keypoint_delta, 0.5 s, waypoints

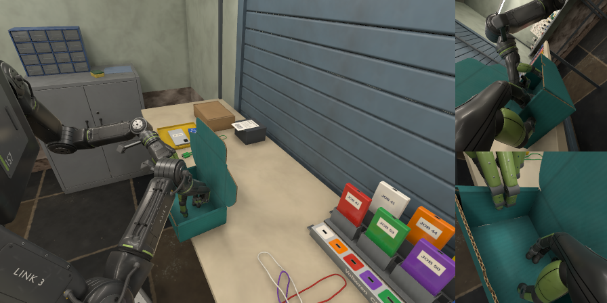R -105 571 541, -5 99 -11, 47 12 87, 42, tips 15 19 124, 23 76 125, 6 76 126, -10 40 66, -22 39 59. L -184 545 663, 48 85 -21, -44 44 79, 9, tips 12 -45 118, 23 -68 125, 8 -69 125, -10 -43 56, -22 -42 51. Base. Camera 592, 1 55 84, 100 -2 0

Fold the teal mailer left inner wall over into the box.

R500517499492494486495502493t500500500i501507501m500498500l500500500 L493516516517482465508485482t507480490i498520493m498523490r500500500l500500500 B500500500
